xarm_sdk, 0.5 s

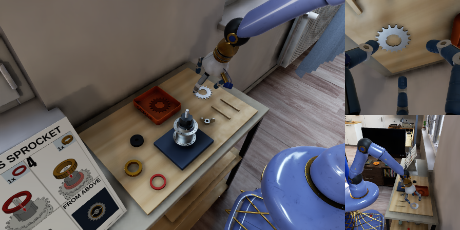R 536 -153 80, 33 -10 -94, 87 42 26, 84, tips 0 -50 146, 44 25 146, -43 25 146. Camera 311 477 635, 32 -58 -75, -86 -51 2
arm.set_servo_cartesian([535.8, -153.4, 79.8, 164.2, 13.3, 111.8])
arm.set_gripper_position(502)
arm.move_thumb(0.0, -50.2, 146.2)
arm.move_index(43.6, 24.8, 146.1)
arm.move_middle(-42.9, 24.9, 146.1)

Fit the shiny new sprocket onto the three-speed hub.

arm.set_servo_cartesian([522.0, -169.9, 74.7, 165.6, 14.2, 114.2])
arm.set_gripper_position(506)
arm.move_thumb(0.0, -50.5, 146.2)
arm.move_index(44.0, 24.9, 146.1)
arm.move_middle(-43.2, 25.1, 146.1)
